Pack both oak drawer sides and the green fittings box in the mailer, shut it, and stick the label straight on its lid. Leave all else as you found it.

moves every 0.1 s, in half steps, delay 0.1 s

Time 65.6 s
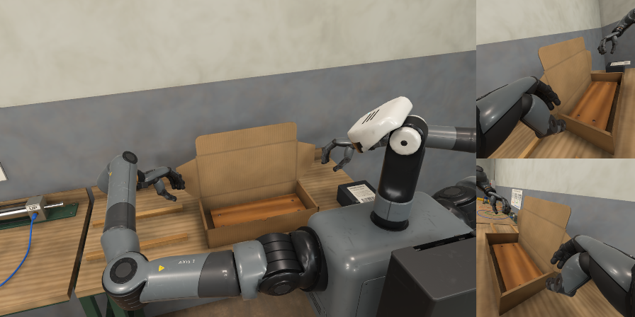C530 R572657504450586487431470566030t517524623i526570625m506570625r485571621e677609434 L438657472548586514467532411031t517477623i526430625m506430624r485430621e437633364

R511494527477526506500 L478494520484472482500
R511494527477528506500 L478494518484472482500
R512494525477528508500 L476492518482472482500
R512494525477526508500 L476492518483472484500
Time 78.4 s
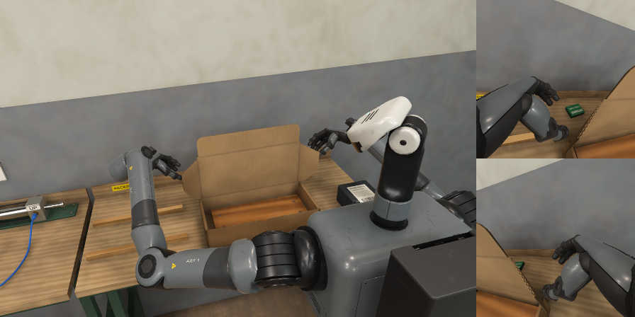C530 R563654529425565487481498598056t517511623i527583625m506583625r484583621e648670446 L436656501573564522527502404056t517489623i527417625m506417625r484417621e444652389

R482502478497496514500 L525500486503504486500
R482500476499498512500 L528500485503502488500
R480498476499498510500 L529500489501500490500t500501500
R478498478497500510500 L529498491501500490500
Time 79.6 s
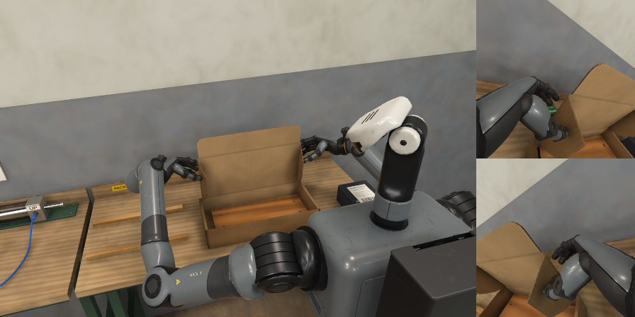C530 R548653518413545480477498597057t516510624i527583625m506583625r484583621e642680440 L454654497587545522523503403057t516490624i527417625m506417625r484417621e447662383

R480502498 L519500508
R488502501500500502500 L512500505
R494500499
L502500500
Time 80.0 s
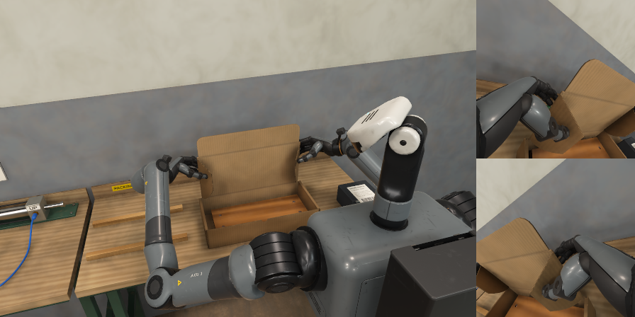C530 R544653518412542479476498597057t518510623i527583625m506583625r484583621e639680441 L458654499588542522523503403057t518490624i527417625m506417625r484417621e448664383

Rt501501501
Lt501499499
Rt500501500i500497500m500497500r500497500 L502500500t500501500i500502500m500503500r500503500
Rt499499500i500495500m500495500r500495500 Li500504500m500505500r500505500
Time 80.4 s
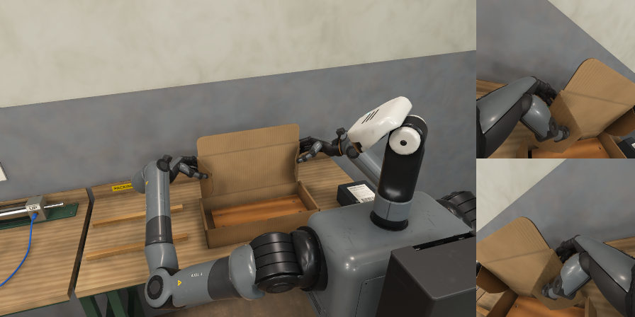C530 R543653518412542479476498597057t518510624i527583625m506583625r484583621e639680441 L458654499588542522523503403057t518490623i527417625m506417625r484417621e448664383

R498500498t499498499i500495500m500495500 L504498502t499501500i500504500m500505500
R496502498i500495500m500495500r500495500 L506496505i500505500m500505500r500505500
R496502496500502500500t500504500i500499500m500499500r500495500 L508496505i500505500m500505500r500505500
R496502496t500508500i500498500 L510496505i499505500m500505500r500505500
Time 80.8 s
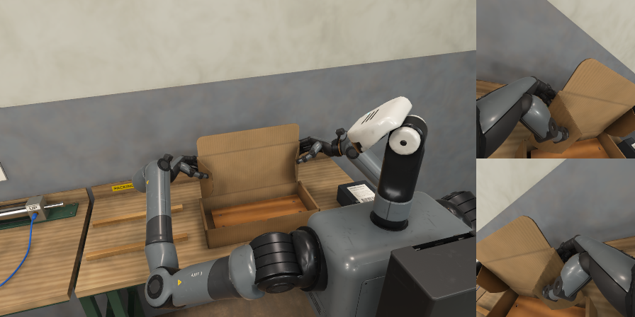C530 R543653517412542479476498597052t517509623i526577625m506577625r485577621e639680441 L459654500588542522523503403052t516491623i526422625m506423625r485423621e448664384

R497502494t501509500i500497500m500499500r500497500 L510496505i499506500m500505500r500505500
R497502494t501507500i500496500m500497500r500497500 L509496507i499506500m500505500r500505500
R497502494t500506500i500496500m500496500r500498499 L509494507i499506500m500505500r500505500
Rt500507499i500494499m500496499 L507494507i499506500m500505500r500505500
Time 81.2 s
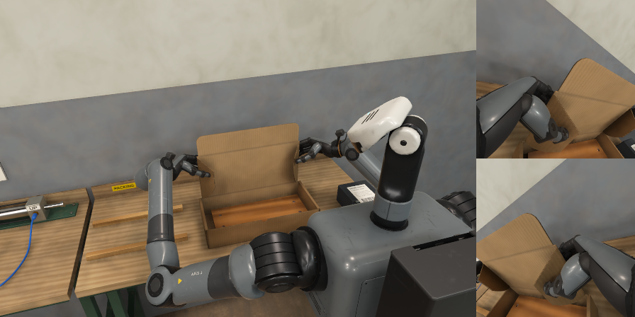C530 R543654516411542480477498597044t517516624i526575625m506576625r485574621e639681440 L461653501588542522523503403046t515492623i526430625m506430625r485429621e448663385

R495500493t500508499i499493499m500496499r500498499 L508494505500500500500i499506500m500505500r500505500
Rt501509499i499493499m500496499 L508494505i499506500m500505500r500505500
Rt501509499i499493499m500496500r500498500 L508494505i499507500m500505500r500505500
Rt501509499i499493499m500496500r500499500 L508494505i499507500m500506500r500505500
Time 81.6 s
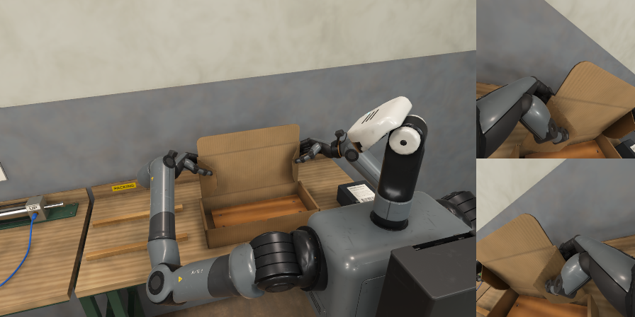C530 R542654516411542480477498597037t516520623i526572624m506573624r485573620e639681440 L462652502588542522522503403041t515493623i525436625m506435625r486435621e448663386

Rt501506499m500496500 L508494505i499507499m500506499r500505500
Rt501502500i500496500m500497500 L506496505i499507499m500506499r500505500e496492502
Rt501499500i500498500m500498500 L504496502i499506500m500505500r500505500
Rt500498500m500499500 L502498500m500504500r500505500
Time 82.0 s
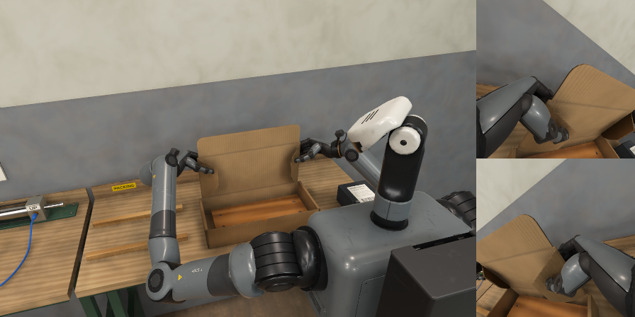C530 R542654516411542480477498597031t517524623i526570624m506571624r485573621e639681440 L464651503588542522522503403032t515493623i524446625m506443624r486442621e448662387

R498500496t500498501i500499500 Lm500504500r500506500
R499502494502498500500t500498501 L500500496502502500500t502489500i500503499m500500499r501508500
R499502492504498500500r500501500 L501500492504502500500t502478498i499508496m500502498
R502504484510496501500t501499500i500499500m500499500 L504502484510502501500t503467495i499514493m500505497
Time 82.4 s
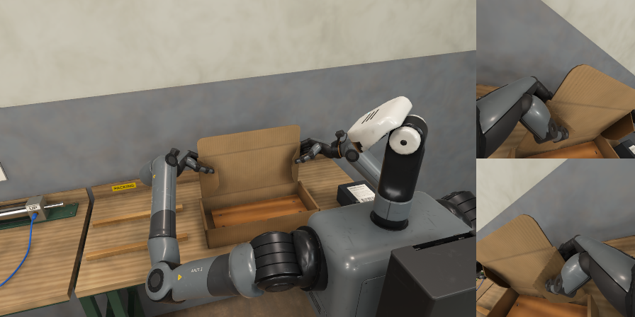C530 R542654515411542480477497597034t516520624i526571625m506571625r485573621e639682439 L464651503588542521522504402025t516490623i524450625m506446624r487449622e448662386

R504506474518492502500t501499500 L504506476518502504500t503467493i499516492m500507497r501507497
R507508469524490504500 L505506468522504506500t502482496i499513494m500504499r501507496
R507510467526488504500i500499500 L506510462524506506500t502479494i499518492m500507499r501508496
R507514467526488502500 L506514462527506507500t502475491i498519490m500508498r501508496
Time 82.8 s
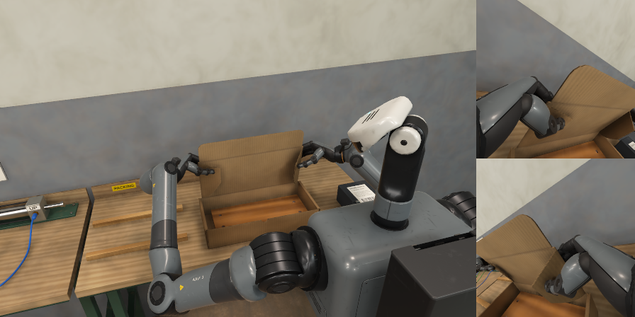C530 R544655510411543481471483594036t516519624i526572625m506572625r485573621e642684435 L466651498587542525519518404005t517474623i523454623m506451622r487452621e449667381

R509516469526490502500m500499500 L506516462527506509500t502473490i498520489
R509516469526490501500 L506520462527506509500t503469489m500509497
R507518471526490501500 L505522464527506509500
R507520473526490501500 L505524464525506508500m500509496
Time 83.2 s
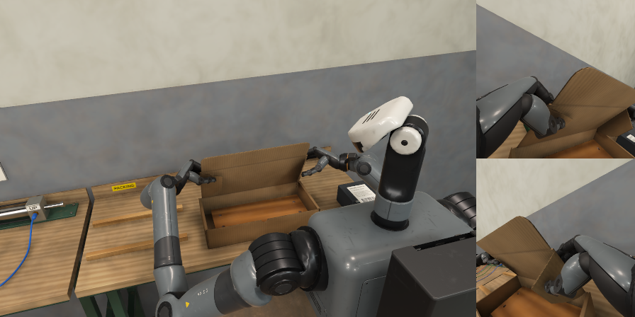C530 R546659503412545483465464586038t516518624i526572625m506572625r485573621e647686428 L467654490586541531514539409003t516474623i523455623m506454623r487453621e454674375

R506520475524490498500 L505528466525506510500
R506522476526490499500 L505530468527506511500
R506524476526490499500 L505532470525506508500
R506524478524492498500 L503532472523506508500t502468488i499518490m500509494
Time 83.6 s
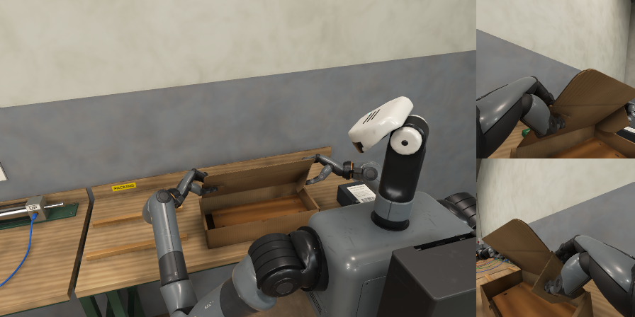C530 R548663498413548485459449576038t516518624i526572625m506572625r485573621e651686423 L469657483584541536508556418003t516475623i523455623m506454623r488454620e460682370

R504524482522492498500 L502532476521504508500
R501518488518494498500 L500526482517504508500
R501512492512496499500 L499520488512502505500
L496514496
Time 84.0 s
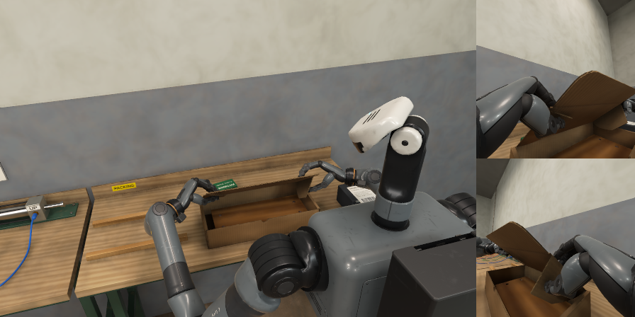C530 R549668494415551490455437563038t516517624i526571625m506572625r485573621e653687418 L470662478582539541502570429003t516475623i523456623m506455623r488454620e467687367

Rm500499499 Li499517491m500510495
R498500500t501501500
hold
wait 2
R496502502 Li499515491m500510493r500505497
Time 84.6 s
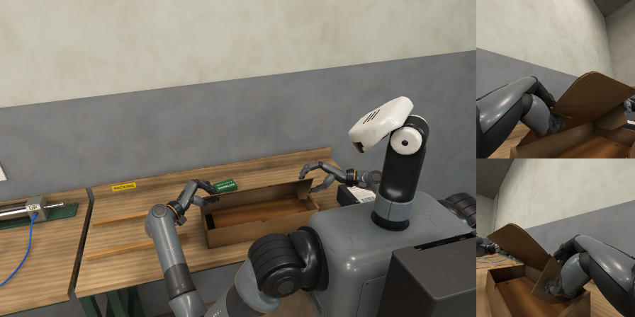C530 R549668494414551490455436562038t516517624i526571625m506571624r485573621e653687418 L470663477582539542502571430003t516475623i523456623m506455623r488454620e468688367

R494502503
hold
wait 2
L498502502500500500500i499515492m500511493
hold
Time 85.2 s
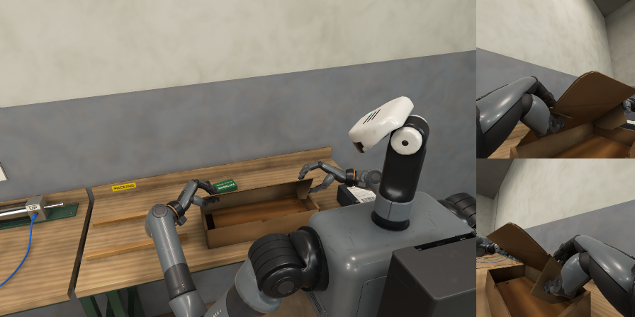C530 R549668494415551490454436562038t517517624i526571625m506571624r485573621e653687418 L470663478582539542502571430003t516475623i523456622m506455622r488454620e468688367

hold
hold
L498500500500500500500
hold
Lt502468488i499515492m500512492r500504498
hold
L498500500500500500500
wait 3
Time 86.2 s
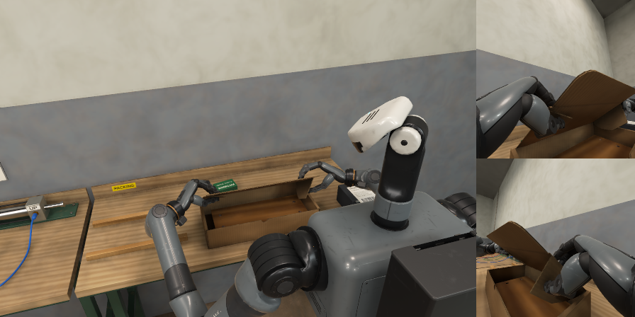C530 R549668494415551490454436562038t517517624i526571625m506571624r485573621e653687418 L470663478582538542502572431003t516475623i523456623m506455622r488454620e468688367

Rt500501500 Lt501473492i499511495m500510494r500503499
Lt500490498i500504498m500504498r500501500
Rt500499500i500501500m500501500 Lt500501500i500499500m500499500r500499500
Rr500502500 Li500495502
Rt500498500i500502500m500503500r500503500 Lt500501500m500498500r500498500
Rt500497500i500503500m500503500r500503500 Lt500501499i500496500m500498500r500497500
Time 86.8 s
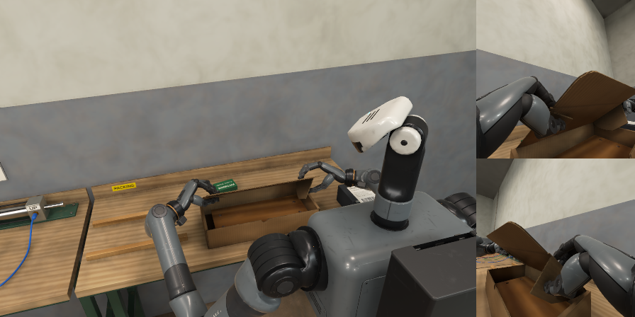C530 R549668494415551489454436562039t517516624i526572625m506572624r485574621e653687418 L470663478582538542502572431007t516478623i523455623m506454623r487453620e468688367

Rt500496500i500504500m500504500r500503500 Lt500503499i501494499m500494500r499492501
Rt501496500i500504500r500501500 Lt501505500i502481499m500482501r499484500
Rt501497500 Lt501509500i502475499m500475500r498477501
Rt501498500 Lt502514500i502476500m500475500r498478500
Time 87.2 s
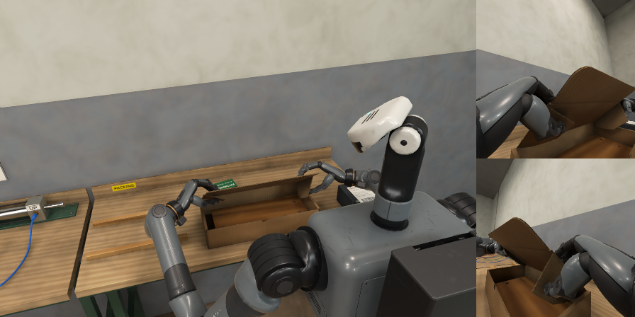C530 R549668494415551490454436562047t516513624i526576625m506576624r485577621e653687418 L470663478582539542502572431017t516481623i524448623m506448623r487447621e468688367

Lt502519499i502480501m500480501r498481500
Rt500502500 Lt502521498i502483501m500482501r498481500
Rt500509499i500496499m500498500r500495500 Lt501521498i501485501m500483501r498481500
Rt501515499i499492499m500497500 Lt501517496i501488500m500487500r499486500
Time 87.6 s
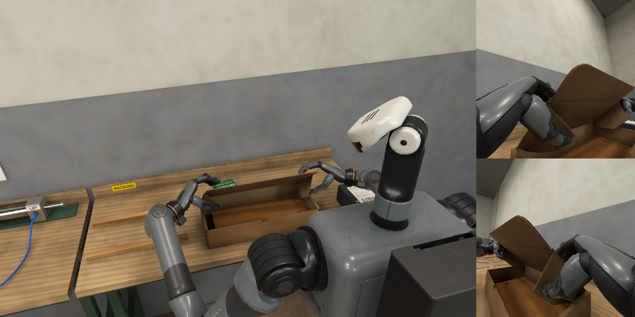C530 R549668494414551490455436562051t517511624i526578625m506577624r485577621e653687418 L470663478582539542502572431071t518503622i527416624m506416624r484417621e468688367

Rt501519497i499489498m500495499 Lt501509497i501493500
Rt501510499i499493499m500497499r500499500 Lt500503498
Ri499493499m500495499r500499500 Lt500498501
Rt500500501i500495500m500497500 L494502497498500500500t500495502
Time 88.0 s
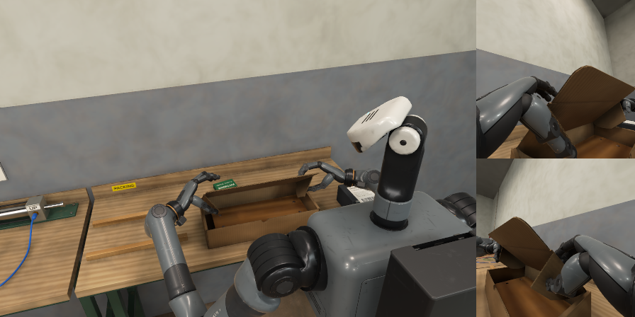C530 R548668494415551490454436562034t517524622i526574624m506575624r485573621e653687418 L470663478582539542502572431096t518519619i528404624m506403624r483404621e468688367

Rt500498501i500496500 L482506496496502500500t500492503
Rt500497500i500497500 L463504492t499491503
R500502498500500498500i500498500m500499500 L445498489t499491503
R502502498502498496500t501498500 L431496487t499497501
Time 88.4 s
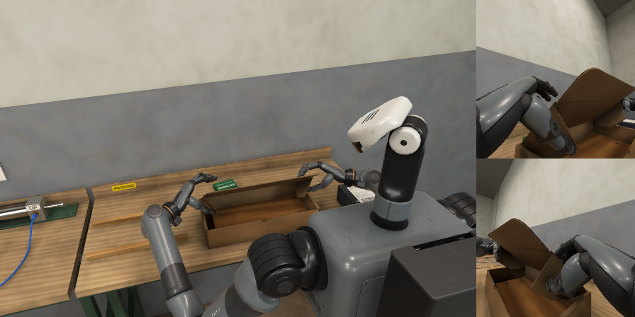C530 R549668494415551490454436562035t516522623i526574625m506574624r485573621e653687418 L467664477583539541501571430093t518513621i528404624m506403624r483404621e466687368

R502504496503496494500t501498501i500499500 L427494489498498502500t499499501
R505506494505492488500 L436492498495496506500t499499500
R505510492508488485500 L449490509495494508500t500497501
R507510493508486481500t501500500m500499500r500501500 L460492520493492509500t500496500
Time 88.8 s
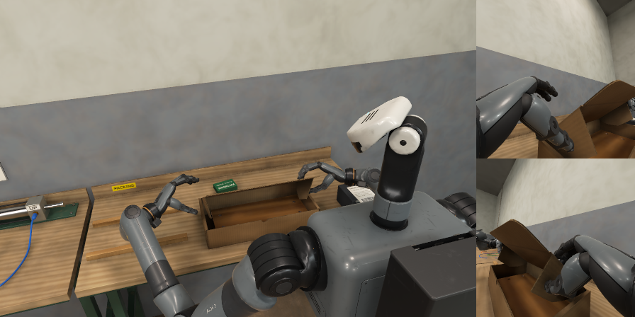C530 R549669494417554489451437560040t516519624i526574625m506574625r485573621e654685420 L452663475582540541501570429089t517509623i528404624m506403624r483404621e461682371

R507510493508486479500 L467492527491492509500t500497500
R507512495508486479500 L471490531491490509500t500498500
R505512494508486479500 L475490532491490511500
R505512494510488477500 L480492538489488513500
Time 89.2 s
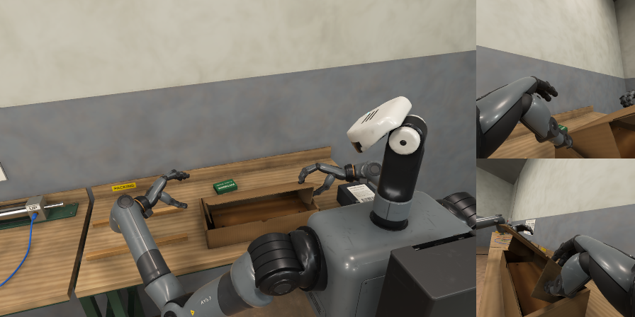C530 R550672492427566484436441550043t516517624i526576625m506576625r485574621e657681425 L444661479577548543501566425084t517504623i528404624m506403624r483404621e456677375

R505510494510488477500 L489500549487486515500
R505510494508490477500 L504506567486484517500
R503512494508490477500i500498500 L516510580484482519500e487474529
R503514494510492477500 L526514589482480520500
